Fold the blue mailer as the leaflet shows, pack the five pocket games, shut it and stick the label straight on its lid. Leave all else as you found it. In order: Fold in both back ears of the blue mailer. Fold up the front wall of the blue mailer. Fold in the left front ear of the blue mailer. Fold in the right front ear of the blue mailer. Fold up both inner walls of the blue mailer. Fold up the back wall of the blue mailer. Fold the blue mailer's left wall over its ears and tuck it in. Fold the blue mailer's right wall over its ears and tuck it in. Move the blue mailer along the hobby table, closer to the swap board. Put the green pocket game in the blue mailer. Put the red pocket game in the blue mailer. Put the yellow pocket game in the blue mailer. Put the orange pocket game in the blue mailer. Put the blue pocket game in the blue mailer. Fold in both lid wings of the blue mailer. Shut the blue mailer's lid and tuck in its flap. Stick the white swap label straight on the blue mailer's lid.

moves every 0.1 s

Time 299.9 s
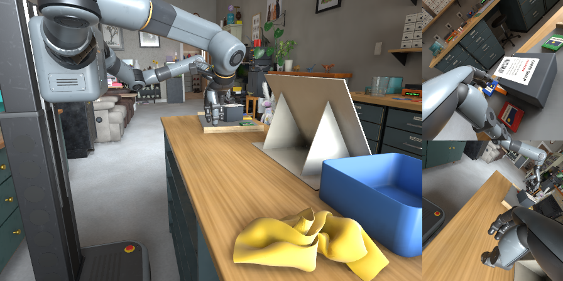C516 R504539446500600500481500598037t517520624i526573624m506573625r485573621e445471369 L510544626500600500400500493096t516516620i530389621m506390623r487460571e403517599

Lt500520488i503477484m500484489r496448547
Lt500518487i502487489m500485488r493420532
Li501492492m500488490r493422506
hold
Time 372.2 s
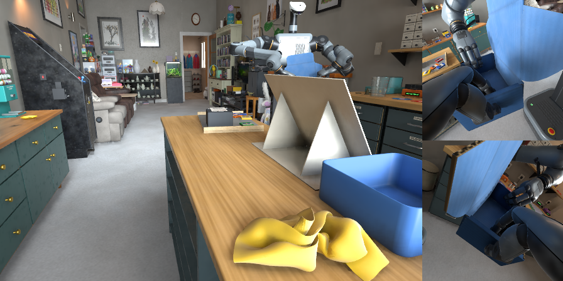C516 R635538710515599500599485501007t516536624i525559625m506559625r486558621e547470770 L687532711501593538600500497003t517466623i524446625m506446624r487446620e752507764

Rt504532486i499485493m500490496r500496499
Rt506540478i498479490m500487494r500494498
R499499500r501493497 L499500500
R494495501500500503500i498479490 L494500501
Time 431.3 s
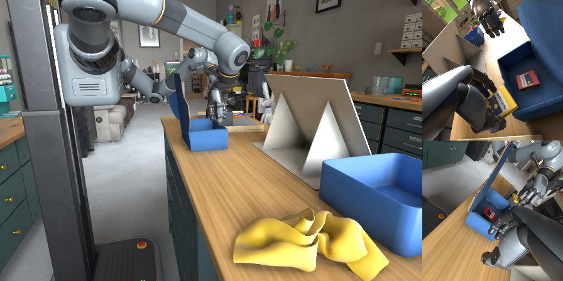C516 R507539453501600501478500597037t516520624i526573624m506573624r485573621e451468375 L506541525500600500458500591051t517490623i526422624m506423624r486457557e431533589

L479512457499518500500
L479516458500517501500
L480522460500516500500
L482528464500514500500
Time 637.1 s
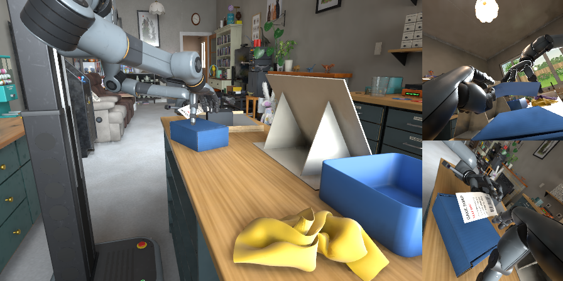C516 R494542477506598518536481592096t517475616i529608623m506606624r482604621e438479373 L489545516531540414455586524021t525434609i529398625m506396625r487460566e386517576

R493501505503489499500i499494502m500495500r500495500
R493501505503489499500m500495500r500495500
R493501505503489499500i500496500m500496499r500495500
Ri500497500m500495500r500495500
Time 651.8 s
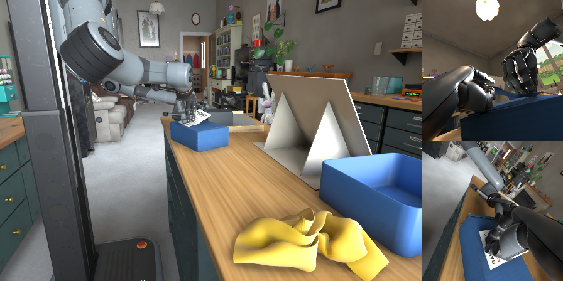C516 R477550499501598517508483598000t517538624i524552625m506552625r487552621e445494384 L487553517533541415454586523019t525432608i529398625m506396625r487460566e385518574

R502503498t501507498i500495498m500497499 L500502499
R502504499t503521491i499487494m500493496 L500501499
R501504500t505533482i498480489m500490494 L500501498
R501504500t506538477i498477487m500489493 Lt500502501
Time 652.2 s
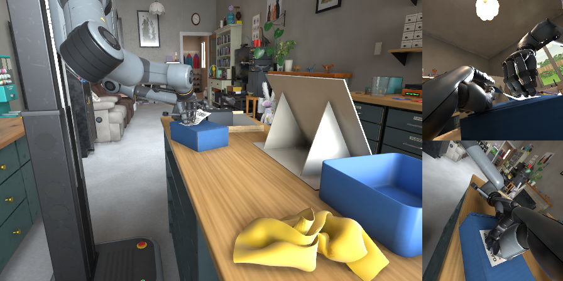C516 R477551498501598517508483598000t516544622i524551624m506550624r487552621e445494384 L487553517533541415454586523020t525433609i529398625m506396625r487460566e385518574

R501505500t507535479
hold
R500504499m500489494
Ri498477488
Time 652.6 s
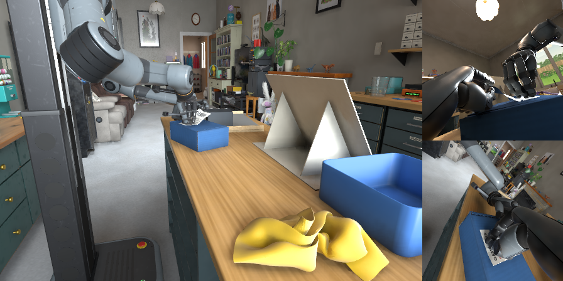C516 R477551498502598517508482598000t515546621i524551624m506550624r487552621e445494384 L487553517533541415454586523020t525433609i529398625m506396625r487460566e385518574

hold
hold
L503501501
L505500504
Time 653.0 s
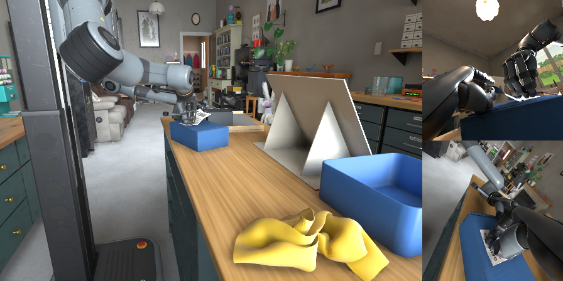C516 R477551498502598518508482598000t515546621i524551625m506550624r487552621e445494384 L488553517533541415454586523021t525434609i529398625m506396625r487460566e385518574

L507500507
L508499509
L508499513
L507499516
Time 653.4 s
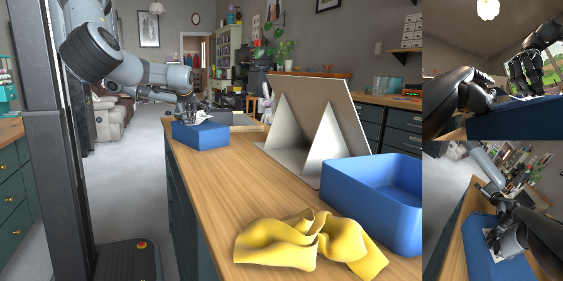C516 R477551498502598518508482598000t515546621i524551625m506550624r487552621e445494384 L490552521533541415454586523024t525437612i529398625m506396625r487460566e387518575

L504497519
L502495520
L501496514t500494495
Lt501492493
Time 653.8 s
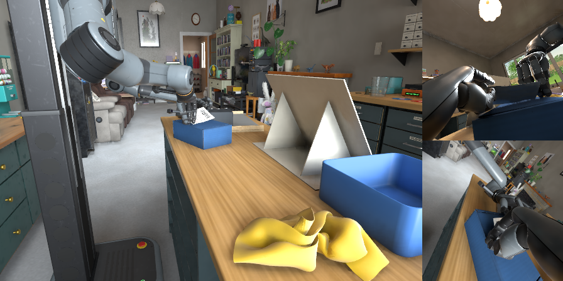C516 R477551499502598517508482598000t515546621i524551625m506550623r487552621e445494384 L491551527533541415454586523021t525434609i529398625m506396625r487460566e388517577

L500500500
hold
hold
hold
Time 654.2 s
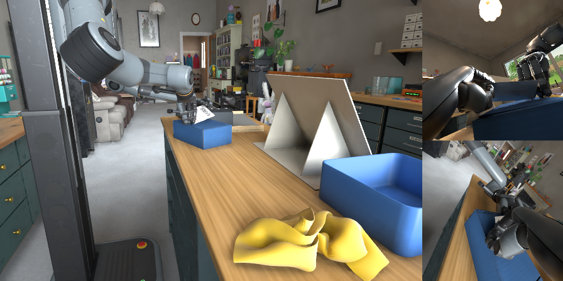C516 R477551499502598517508482598000t515546621i524551625m506550623r487552621e445494384 L491551527534540415454586522016t526429604i529398625m506396625r487460566e388517577

hold
R499499498
R500495496
R503489493
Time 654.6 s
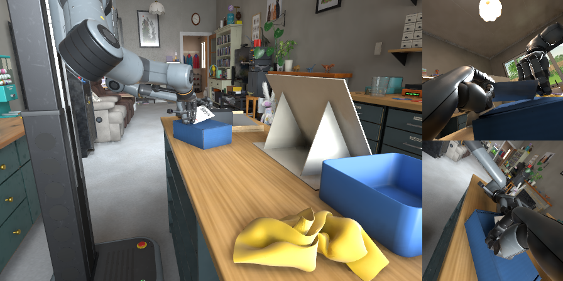C516 R477550497502599517509483598000t515546621i524551625m506550624r487552621e445493384 L491551527534540415454586522016t526429604i529398625m506396625r487460566e388517577

R506485490
R513487488501501500500
R519491488502501500500
R522493488502501500500 L499498498
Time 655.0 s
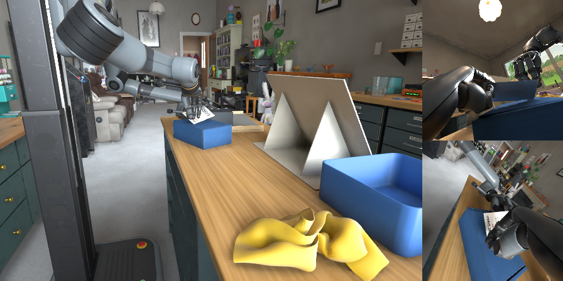C516 R482545493502598519509481598000t515546621i524551625m506550624r487552621e448485380 L491551527534540415454586522016t526429604i529398625m506396625r487460566e388517577

R523492488502501500500 L499497495e497498503
R522492488503502500500 L498496494
R520493489 L498496494
R512497493501501500500 L498496495
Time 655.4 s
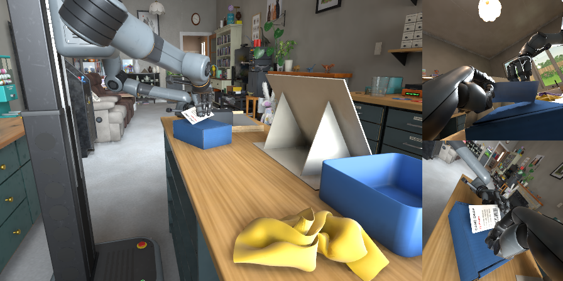C516 R493542487502598522512478597000t515546621i524551625m506550624r487552621e451477377 L490549525534540415454586522016t526429604i529398625m506396625r487460566e387516577

R504499497 L499497496
R500500499 L499498498
hold
hold
hold
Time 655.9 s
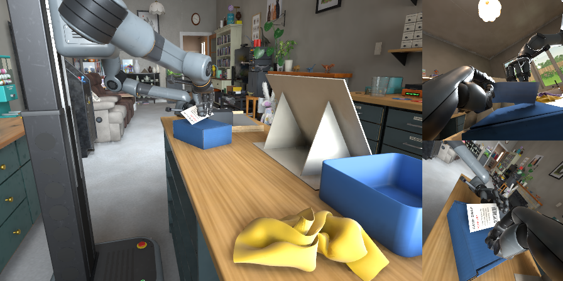C516 R493541487502597522512478597000t515546621i524551625m506550624r487552621e451476377 L490548524534540415454586522016t526429604i529398625m506396625r487460566e386516577

R499508502499498500500
R499515504498496500500
R499517506497495500500
R500515505496494500500
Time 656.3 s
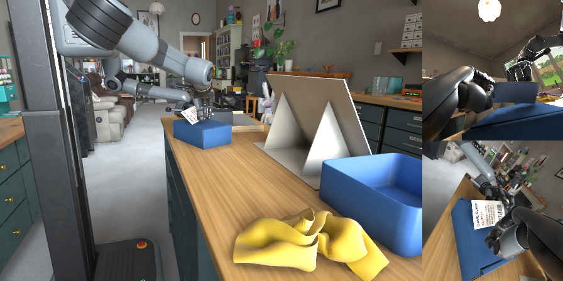C516 R493547488501598520507480598000t515546621i524551625m506550624r487552621e454479379 L490549524534540415454586522016t526429604i529398625m506396625r487460566e386516577

R499512503
R499509502
R499508501
R500505500
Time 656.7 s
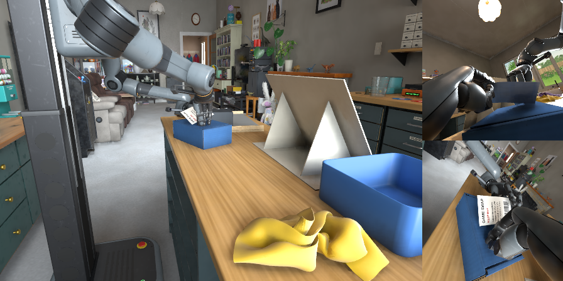C516 R492551490501598518504482598000t515546621i524551625m506550624r487552621e455482382 L490548524534540415454586522016t526429604i529398625m506396625r487460566e386516577

R500503499 L499498499
L500495498
L500494498
L499493498
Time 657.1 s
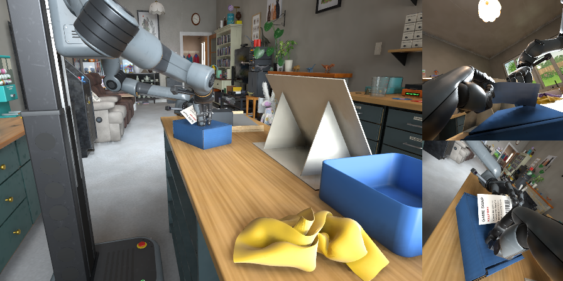C516 R492551489501598518504482598000t515546621i524551625m506550624r487552621e455482382 L490547523534540415454586522016t526429604i529398625m506396625r487460566e385516578

L499493498
L499494498
L499494497
L500495497
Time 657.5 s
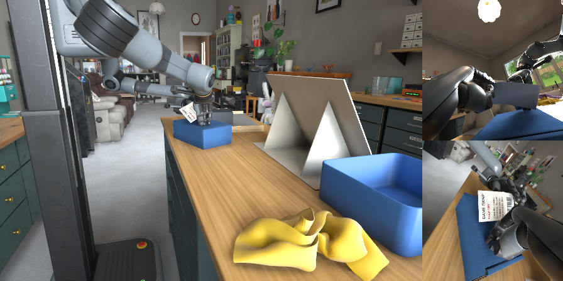C516 R492551489501598518504482598000t515546621i524551625m506550624r487552621e455482382 L489544522534540415454586522016t526429604i529398625m506396625r487460566e383516578

hold
L500500500
hold
hold
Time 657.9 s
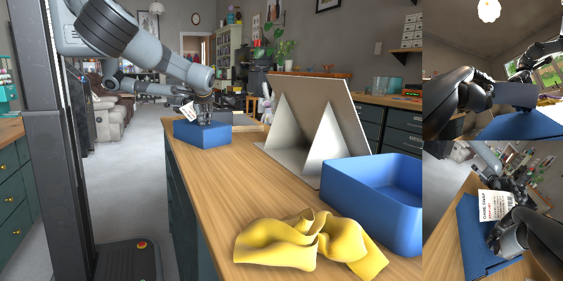C516 R492551489501598518504482598000t515546621i524551625m506550624r487552621e455482382 L489543522534540415454586522016t526429604i529398625m506396625r487460566e383515578

hold
hold
hold
hold
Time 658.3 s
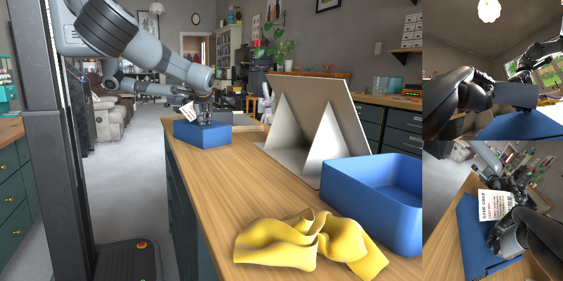C516 R492551489501598518504482598000t515546621i524551625m506550624r487552621e455482382 L489543522534540415454586522016t526429604i529398625m506396625r487460566e383515578

R500499499 L502503498
R501495499 L503506496
R501489499500499500500 L502506496
R499485498 L501505497
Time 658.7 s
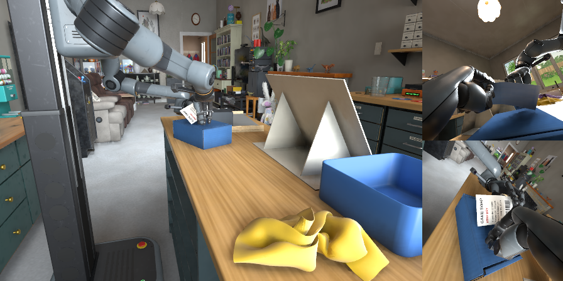C516 R493549489501598518503482598000t515546621i524551625m506550624r487552621e455480381 L490545521534540415454586522016t526429604i529398625m506396625r487460566e384516577

R496485499 L501504498
R495486499 L500504500
R495489500 L500506503
R496493502 L500508505
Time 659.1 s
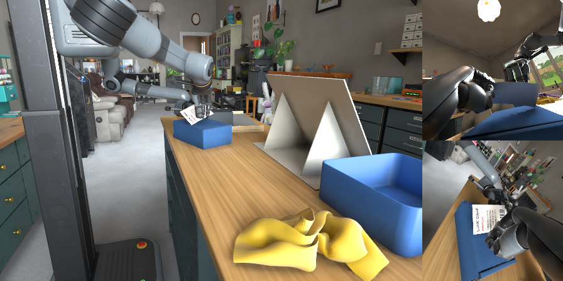C516 R491543489501598517503483598000t515546621i524551625m506550624r487552621e455477379 L490547521534540415454586522016t526429604i529398625m506396625r487460566e385517576

R498496502 L500509506
L500509506
L500509505502500501500e502498505
L500507504503500502500
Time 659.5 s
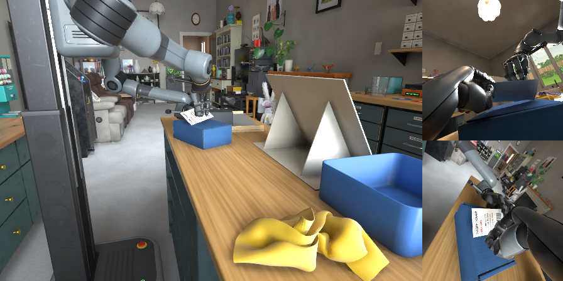C516 R490542489501598517503483598000t515546621i524551625m506550624r487552621e455477379 L490551523534540415454586522016t526429604i529398625m506396625r487460566e386517576

L500504503502500502500
hold
hold
hold
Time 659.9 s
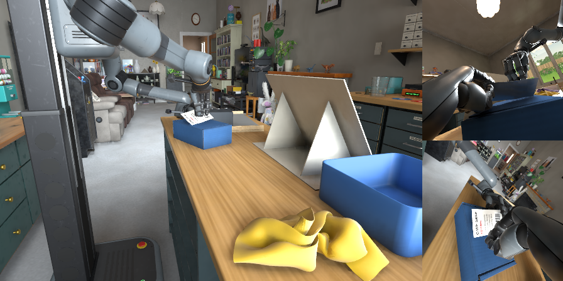C516 R490542489501598517503482598000t515546621i524551625m506550624r487552621e455477379 L490552524533543416452584525016t526429604i529398625m506396625r487460566e387516577

R494498507
R488496516
R485498521
R484501523
